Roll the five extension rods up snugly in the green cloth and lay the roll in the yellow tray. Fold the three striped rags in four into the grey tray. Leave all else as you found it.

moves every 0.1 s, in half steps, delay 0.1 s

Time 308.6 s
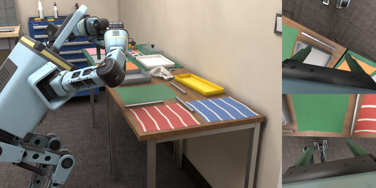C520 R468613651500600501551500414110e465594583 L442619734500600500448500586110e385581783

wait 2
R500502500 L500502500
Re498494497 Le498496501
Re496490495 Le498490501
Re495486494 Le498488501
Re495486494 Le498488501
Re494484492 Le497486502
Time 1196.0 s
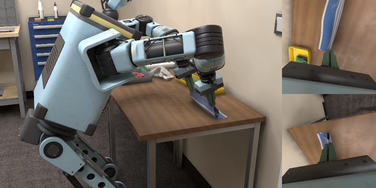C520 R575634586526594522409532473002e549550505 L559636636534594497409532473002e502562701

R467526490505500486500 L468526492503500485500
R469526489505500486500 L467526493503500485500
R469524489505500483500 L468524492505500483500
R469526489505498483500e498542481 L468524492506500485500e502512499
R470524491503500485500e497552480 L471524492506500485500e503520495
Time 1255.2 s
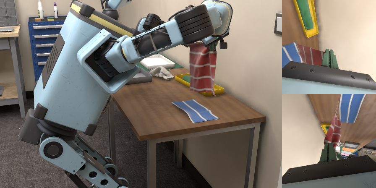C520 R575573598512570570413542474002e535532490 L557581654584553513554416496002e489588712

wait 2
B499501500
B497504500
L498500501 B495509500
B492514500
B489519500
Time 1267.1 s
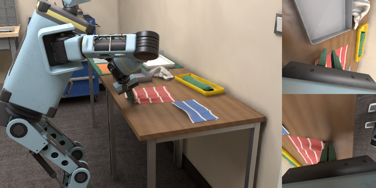C520 R488646633531591526411538474009e502562557 L480635703556582512583446483016e421594768

R504496499 L504478505510524525500
R499498493 L504486502510524525500
R495498481500500503500 L507488499507524525500
R496496472501500504500 L509490498505526526503
R499488470499500506500 L510492497504526525500
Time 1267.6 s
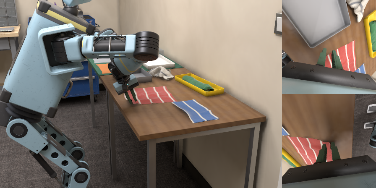C520 R488645631530592525411537473016e501561553 L482630704537593507586469460022e426587768

R503478472496500508500 L510494497503526523500e526478487
R507470479495500514500 L512496499503526523500
R509466485495500517500 L510500497503526523500
R509470493495500517500 L507502499502524522500
R508478497495500514500e492468493 L506500501500520516503
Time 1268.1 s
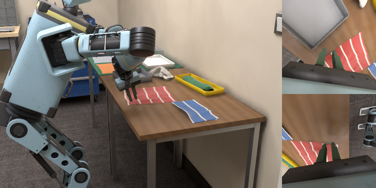C520 R489638625520595523407526472016e497552545 L484629704517599503579489439022e432583765

R504488499 L503500500499512508500
R503496500
hold
hold
hold
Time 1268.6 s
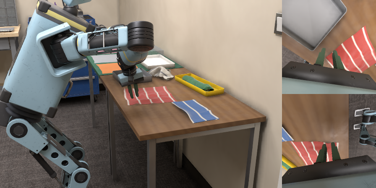C520 R490636624516597521406521472016e497550545 L485629704511599502575493434025e433583764

hold
R501500502 L502500499502504499500
R504500502500500503503 L504500499503512500500
R508498504500502503500 L508500497501520502500
R509496505500502503504 L509502495501526502504
R511496507498502504500 L509502495501530502500
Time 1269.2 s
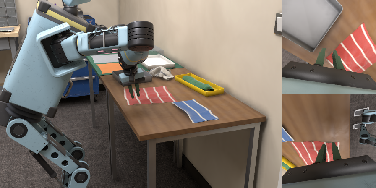C520 R491636625514597521406520473021e497550546 L486629703511599502565494424029e434582764

R513498507498502504503 L509502495501532502500
R513498507 L511502494501534502500
R513498507500502503500 L511502494503534500503
R512498509498502504500 L509502493503534500500
R512500509498500504505 L509502493502534503500
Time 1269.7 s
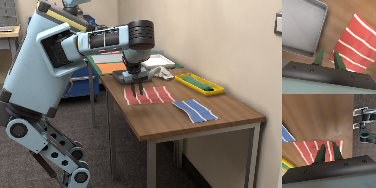C520 R495635627511598519405516474024e498549548 L489630701510599500539496408032e436582762

R513500507498502504500 L511504494502534503500
R513500507498502504500 L511504494501534502504
R512500509498502504500 L509506493501534502500
R512500509498502504504 L509506493501534502500e509490495
R512500506 L509504493503534500500e511490494
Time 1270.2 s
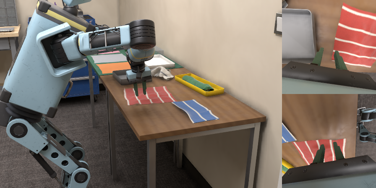C520 R498635630508598517404512475033e498549550 L492631700508600499507498400036e439581760

R512500506500500503503e502496509 L509502495503534500504
R511500507498502504500 L508504494502534503500
R512500509498502504500 L509506493502534503500
R512500509498502504500 L509508493501534502500
R513500507500502503504 L509506493499534498503
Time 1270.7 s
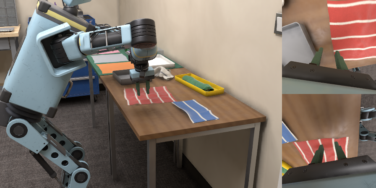C520 R501635632505599515403508477036e499549553 L494633698505600499476500403040e442580758

R512502509500502503500 L509506493499534498500
R512502509 L509506493499534498500
R512502509498502501500 L511508491499534498500
R512504509498502501504 L509508493499536498503
R511506507500502503500 L509508493499534498500
